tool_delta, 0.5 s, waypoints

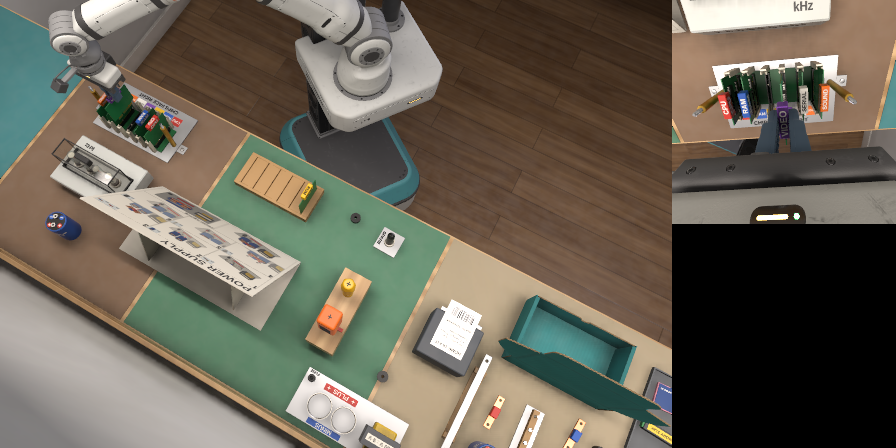R -547 1102 694, 0 100 -1, -87 0 48, 11. Base. Camera 2080, 0 95 31, 100 0 0

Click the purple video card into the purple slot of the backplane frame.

R498500547500500500489 B500500500
